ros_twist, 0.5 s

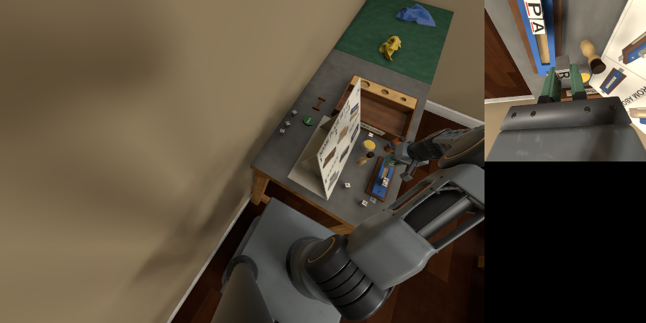R 580 -151 114, 10 14 -99, -20 97 11, 19. Base. Head 31 65. Camera -8 198 791, 36 22 -90, 52 -86 0

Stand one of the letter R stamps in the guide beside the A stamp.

twist: {linear: {x: -0.012, y: -0.065, z: -0.078}, angular: {x: 0.02, y: 0.03, z: -0.41}}
gripper: {position: 0.011}
cmd_vel: {linear: {x: 0.000, y: 0.000}, angular: {z: 0.000}}
head: {pan: 0.00, tilt: 0.00}
